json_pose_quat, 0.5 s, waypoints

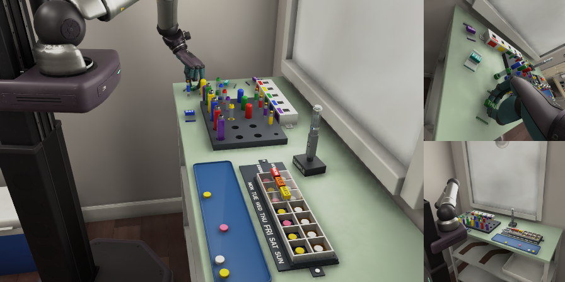R 317 448 25, -6 -14 -99, 92 -39 0, 13, tips 15 32 124, 24 60 126, 6 60 125, -10 40 61, -21 39 55. Base. Camera 494 -868 571, -7 86 -51, 100 8 -1
{"arm": {"position": [0.317, 0.448, 0.025], "rotation": [0.045, 0.832, 0.550, -0.064], "gripper": 0.013, "thumb": [0.015, 0.032, 0.124], "index": [0.024, 0.060, 0.126], "middle": [0.006, 0.060, 0.125], "ring": [-0.010, 0.040, 0.061], "little": [-0.021, 0.039, 0.055]}, "base": [0.000, 0.000, 0.000]}

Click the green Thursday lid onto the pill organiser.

{"arm": {"position": [0.320, 0.456, 0.051], "rotation": [0.043, 0.831, 0.551, -0.066], "gripper": 0.000, "thumb": [0.016, 0.039, 0.123], "index": [0.023, 0.057, 0.125], "middle": [0.006, 0.058, 0.124], "ring": [-0.010, 0.041, 0.058], "little": [-0.021, 0.040, 0.053]}}
